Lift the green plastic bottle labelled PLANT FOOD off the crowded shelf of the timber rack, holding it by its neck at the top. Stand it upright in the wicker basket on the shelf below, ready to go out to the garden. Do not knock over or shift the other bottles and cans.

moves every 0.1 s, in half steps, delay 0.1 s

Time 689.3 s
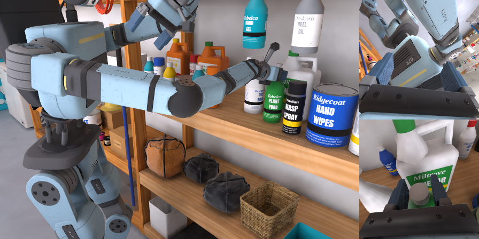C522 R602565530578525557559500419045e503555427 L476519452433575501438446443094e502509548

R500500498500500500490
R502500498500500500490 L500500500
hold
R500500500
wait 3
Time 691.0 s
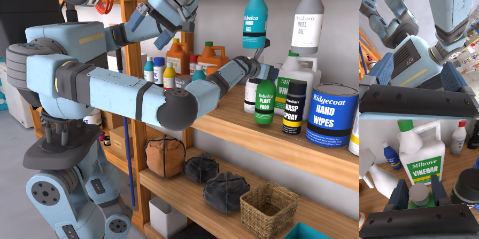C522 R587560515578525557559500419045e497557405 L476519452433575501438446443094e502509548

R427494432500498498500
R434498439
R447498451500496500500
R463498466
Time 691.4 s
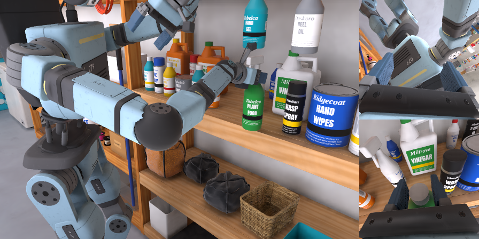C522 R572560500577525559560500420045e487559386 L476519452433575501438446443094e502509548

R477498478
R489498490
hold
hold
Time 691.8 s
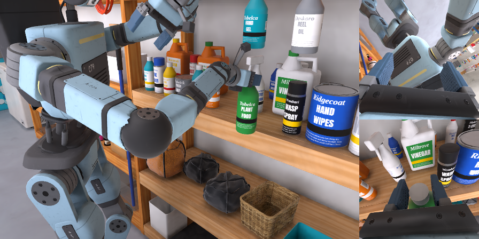C522 R566560495576525560562500421045e483558380 L476519452433575501438446443094e502509548

hold
hold
R498496502
R496496501
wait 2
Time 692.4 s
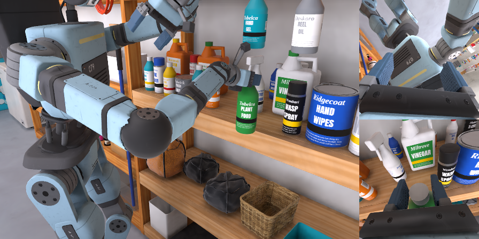C522 R566560495576525560562500421045e483558380 L476519452433575501438446443094e502509548

hold
R500498500 L498502500
R500504500 L498506500
R498512500e500514500 L500514500e500514500
R498520500e500522500 L500522500e500524500
R498524500e502526500 L500526500e500530500
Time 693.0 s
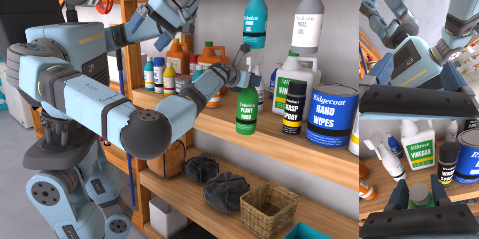C522 R566562495576525560562500421045e483560380 L476521452433575501438446443094e502511548

R500530500e502532500 L498532500e500534500
R498538500e500540500 L498540502e500540500
R498544500e500544500 L498546502e500544500
R498550500e498548500 L500552500e502548500
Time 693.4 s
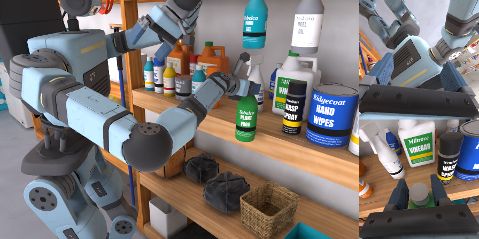C522 R566569495576525560562500421045e483568380 L476528452433575501438446443094e502519548

R500546500e500546502 L500548500e502546500
R500538500e500540500 L498540500e500540500
R498534500e500536500 L498538500e498538498
R498534500e500538500 L498538500e500540498
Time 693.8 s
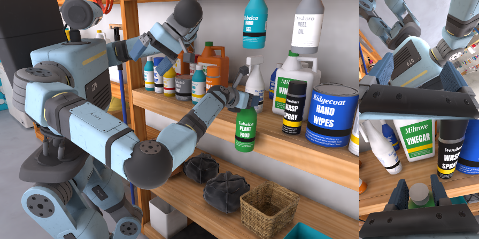C522 R566580495576525560562500421045e483578380 L476539452433575501438446443094e502529548

R498534500e500536500 L498536500e500538500
R498534500e500534500 L498536500e500536500
R498532500e500534500 L500536500e500536500
R498532500e500534500 L500536502e500536500
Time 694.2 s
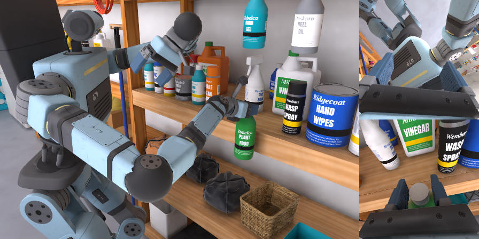C522 R566587495576525560562500421045e483586380 L476546452433575501438446443094e502537548

R498534502e502536500 L498536502e500536500
R500538502e500540500 L498540500e500540500
R500534500e500536500 L500536500e498538498
R498536498e500538498 L500538500e500538500
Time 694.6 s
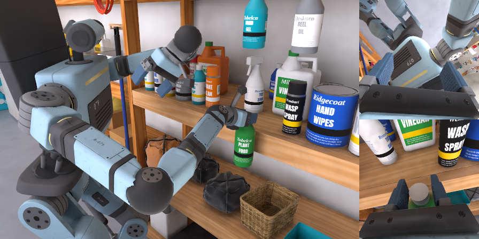C522 R566597495576525560562500421045e483595380 L476556452433575501438446443094e502546548

R498538500e500540500 L498540500e500540500
R498536502e500538500 L498538500e500540500
R500534500e500536500 L498536500e500538500
R498534500e500536500 L498538500e500536500
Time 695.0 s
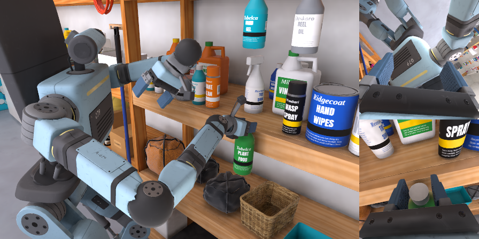C522 R566606495576525560562500421045e483603380 L476565452433575501438446443094e502554548

R498536500e500536500 L498538500e500538500
R498536500e500536500 L500536502e500538500
R500534500e500536500 L500536502e500538500
R500532500e500536500 L498536500e498536500
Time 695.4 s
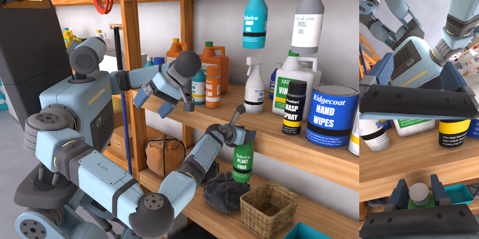C522 R566613495576525560562500421045e483612380 L476572452433575501438446443094e502563548

R498536500e500538500 L498538500e498538498
R498542500e500542500 L498544500e500544500
R498540500e500542500 L500544500e500544500
R500540500e500542500 L500542500e500542500
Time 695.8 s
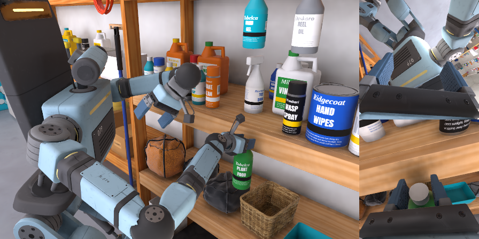C522 R566623495576525560562500421045e483621380 L476582452433575501438446443094e502572548

R498536500e500540500 L498538500e500540500
R498536500e500540500 L498540500e500540500
R498536500e500538500 L500540500e500540500
R500538500e500538500 L500540500e500540500
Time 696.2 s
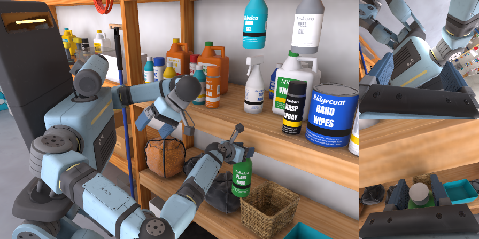C522 R566632495576525560562500421045e483630380 L476591452433575501438446443094e502581548

R500536500e500536500 L498536500e500538500
R498534500e500536500 L498536502e500538500
R498532500e500536500 L498536502e500536500
R498530500e502532500 L500532500e498534500
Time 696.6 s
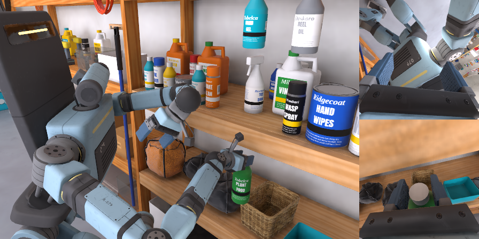C522 R566641495576525560562500421045e483639380 L476600452433575501438446443094e502590548

R500524500e502528498 L500524500e496530497
R500514500 L498516500e498520498
R498506500 L498510500e500510498
hold
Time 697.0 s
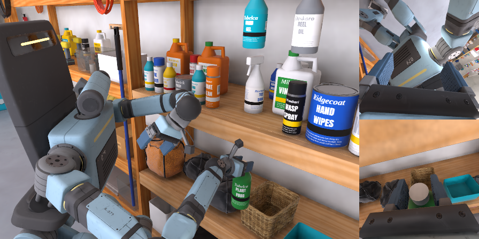C522 R566646495576525560562500421045e483645380 L476605452433575501438446443094e502596548

hold
hold
R507506507
R518514517
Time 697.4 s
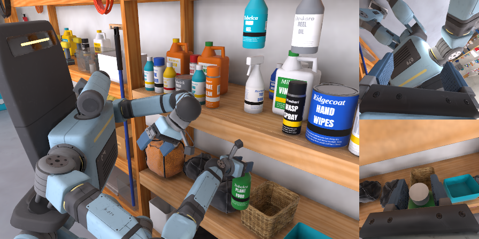C522 R566647495576525560562500421045e483645380 L476606452433575501438446443094e502596548

R532526527
R545534537
R556540547
R563544554
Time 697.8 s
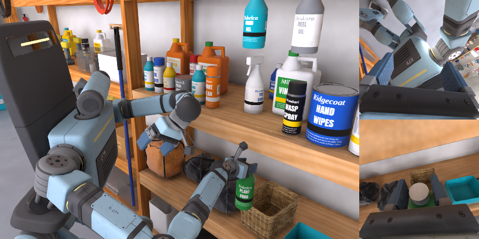C522 R573652501576525560562500421045e487648387 L476606452433575501438446443094e502596548

R566542557498498500500
R564536556
R562522556500498500500
R560512558
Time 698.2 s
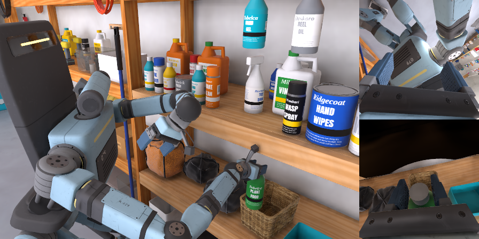C522 R587662513575525561563500422045e494651404 L476606452433575501438446443094e502596548

R553502551
R540500543
R530498529
R519496519
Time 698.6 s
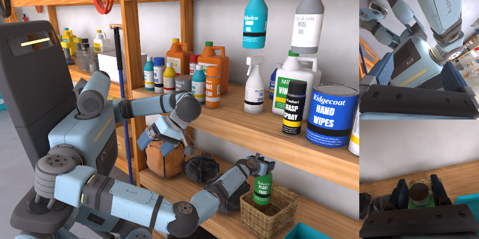C522 R599664525575525561563500423045e500648420 L476606452433575501438446443094e502596548

R509496507
R502496502
hold
hold
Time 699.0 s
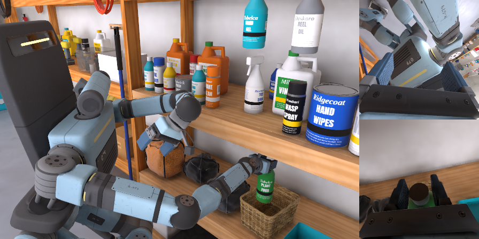C522 R602664527575525561563500422045e501646424 L476606452433575501438446443094e502596548

R498516500
R498540500
R498570500
R498590500e479578521
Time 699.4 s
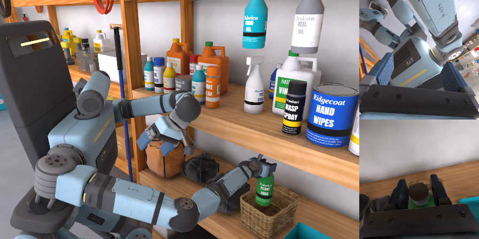C522 R602671527575525561563500423045e501649425 L476606452433575501438446443094e502596548

R498604500e471590530
R500606498e471580534
R500598500
R498584500
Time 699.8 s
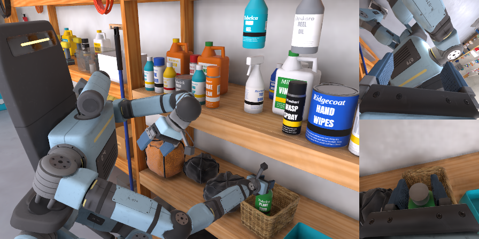C522 R602694527575525561563500423045e495666431 L476606452433575501438446443094e502596548

R498560502
R498536500
R498520500
R498516498
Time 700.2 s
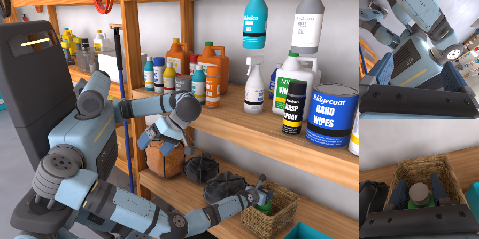C522 R602706527575525561563500423045e492673437 L476606452433575501438446443094e502597548

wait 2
R500502500
hold
R500502500500500500526
hold
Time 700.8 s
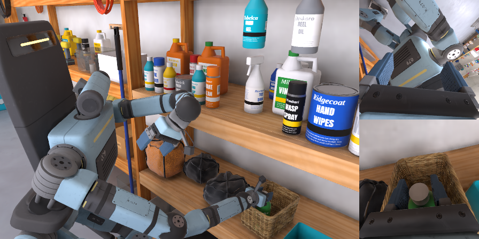C522 R602708527575525561563500422045e491674437 L476606452434575501438446443094e502597548

hold
R498502500
R496500497
hold
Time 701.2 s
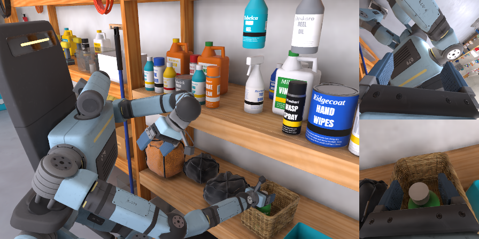C522 R602708527575525561563500422071e491674437 L476606452433575501438446443094e502597548

R496498497
R487492490
R475482478
R455466463e472530429
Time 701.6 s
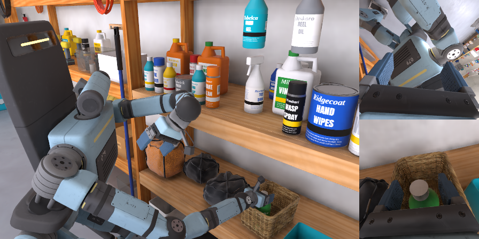C522 R599707525575525561563500422071e490676435 L476606452433575501438446443094e502597548

R439456450e463534411
R432452445e460528407
R430454443
R428456442
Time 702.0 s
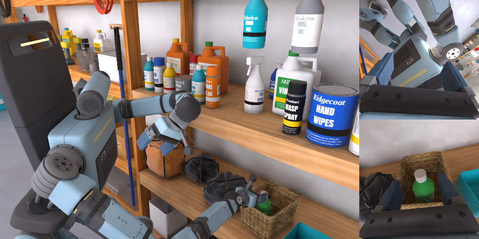C522 R586697514575526561563500422071e483682416 L476606452433575501438446443094e502597548

R430458445
R444468457
R464478470
R484490487
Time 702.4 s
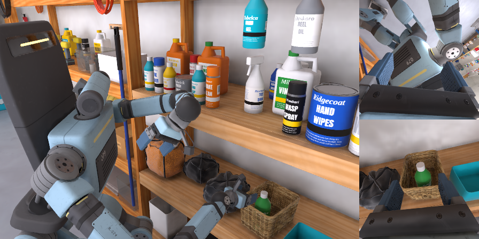C522 R572689503575525561563500422071e474684399 L476606452433575501438446443094e502597548

R494498497
hold
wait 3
R502500500
R502502500
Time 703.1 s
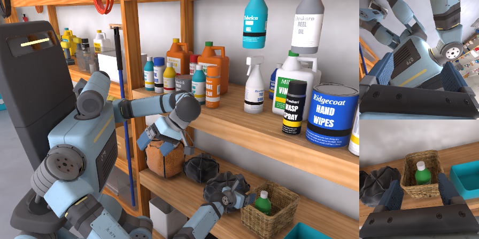C522 R571688502575525561563500422071e473684396 L476606452433575501438446443094e502597548

hold
hold
hold
hold
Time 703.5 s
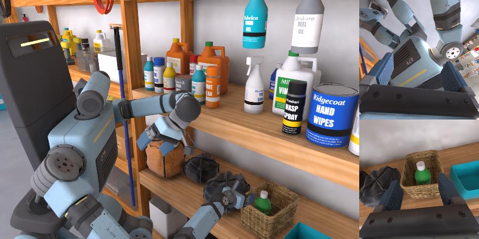C522 R571689502575525561563500422071e473684397 L476606452433575501438446443094e502597548

hold
hold
hold
hold
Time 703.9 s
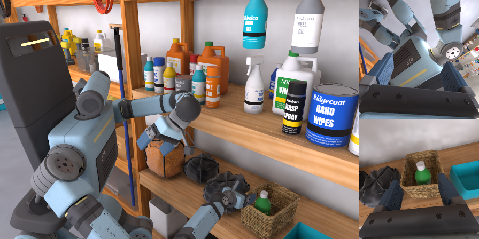C522 R571689502575525561563500422071e473684397 L476606452433575501438446443094e502597548

hold
hold
hold
hold
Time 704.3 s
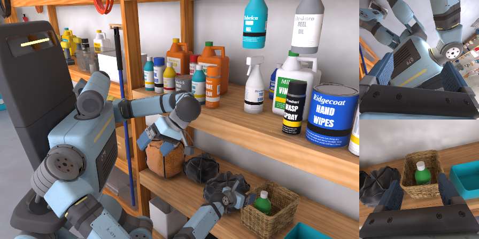C522 R571689502575525561563500422071e473684397 L476606452433575501438446443094e502597548

done
